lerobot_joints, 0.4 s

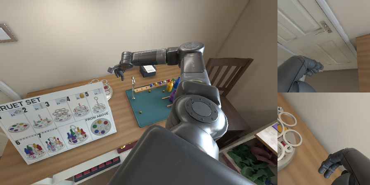R joints 89 76 -103 97 53 -50 52, 503 -480 115, 1 -10 -100, 96 -27 4, 35, tips 15 22 125, 24 72 126, 7 71 126, -10 40 66, -22 39 60. L joints 97 29 -46 78 56 -108 33, 567 209 458, 0 0 -100, -100 0 0, 96, tips 15 12 123, 21 -106 124, 4 -106 125, -13 -107 122, -28 -104 102. Torso joints 314. Base. Head -54 46. Camera 53 -67 604, 39 -56 -73, -81 -59 2
{"right_j1.pos": 89.4, "right_j2.pos": 76.0, "right_j3.pos": -102.8, "right_j4.pos": 97.4, "right_j5.pos": 52.6, "right_j6.pos": -50.3, "right_j7.pos": 52.4, "right_grip.pos": 36, "right_thumb_x.pos": 14.9, "right_thumb_y.pos": 22.0, "right_thumb_z.pos": 124.8, "right_index_x.pos": 23.6, "right_index_y.pos": 72.3, "right_index_z.pos": 125.9, "right_middle_x.pos": 6.6, "right_middle_y.pos": 70.7, "right_middle_z.pos": 125.7, "right_ring_x.pos": -9.8, "right_ring_y.pos": 40.1, "right_ring_z.pos": 65.8, "right_little_x.pos": -21.6, "right_little_y.pos": 38.7, "right_little_z.pos": 59.8, "left_j1.pos": 96.8, "left_j2.pos": 29.0, "left_j3.pos": -45.6, "left_j4.pos": 78.2, "left_j5.pos": 56.0, "left_j6.pos": -108.3, "left_j7.pos": 32.7, "left_grip.pos": 100, "left_thumb_x.pos": 15.1, "left_thumb_y.pos": 12.0, "left_thumb_z.pos": 123.1, "left_index_x.pos": 21.1, "left_index_y.pos": -105.6, "left_index_z.pos": 124.2, "left_middle_x.pos": 4.0, "left_middle_y.pos": -106.2, "left_middle_z.pos": 125.3, "left_ring_x.pos": -12.5, "left_ring_y.pos": -106.9, "left_ring_z.pos": 121.5, "left_little_x.pos": -28.1, "left_little_y.pos": -104.4, "left_little_z.pos": 102.2, "t1.pos": 313.6, "forward.pos": 0.0, "left.pos": 0.0, "turn_left.pos": 0.0, "pan.pos": -54.0, "tilt.pos": 46.2}

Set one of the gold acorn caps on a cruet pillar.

{"right_j1.pos": 88.1, "right_j2.pos": 91.8, "right_j3.pos": -102.3, "right_j4.pos": 104.3, "right_j5.pos": 56.5, "right_j6.pos": -43.4, "right_j7.pos": 32.7, "right_grip.pos": 22, "right_thumb_x.pos": 15.0, "right_thumb_y.pos": 28.5, "right_thumb_z.pos": 124.3, "right_index_x.pos": 23.6, "right_index_y.pos": 66.6, "right_index_z.pos": 124.9, "right_middle_x.pos": 6.6, "right_middle_y.pos": 66.3, "right_middle_z.pos": 124.7, "right_ring_x.pos": -9.8, "right_ring_y.pos": 40.3, "right_ring_z.pos": 65.3, "right_little_x.pos": -21.4, "right_little_y.pos": 38.6, "right_little_z.pos": 59.8, "left_j1.pos": 96.8, "left_j2.pos": 29.0, "left_j3.pos": -45.6, "left_j4.pos": 78.1, "left_j5.pos": 55.9, "left_j6.pos": -108.2, "left_j7.pos": 32.6, "left_grip.pos": 100, "left_thumb_x.pos": 15.1, "left_thumb_y.pos": 12.0, "left_thumb_z.pos": 123.1, "left_index_x.pos": 21.1, "left_index_y.pos": -105.6, "left_index_z.pos": 124.2, "left_middle_x.pos": 4.0, "left_middle_y.pos": -106.2, "left_middle_z.pos": 125.3, "left_ring_x.pos": -12.5, "left_ring_y.pos": -106.9, "left_ring_z.pos": 121.5, "left_little_x.pos": -28.1, "left_little_y.pos": -104.4, "left_little_z.pos": 102.2, "t1.pos": 313.6, "forward.pos": 0.0, "left.pos": 0.1, "turn_left.pos": 0.0, "pan.pos": -54.0, "tilt.pos": 46.2}
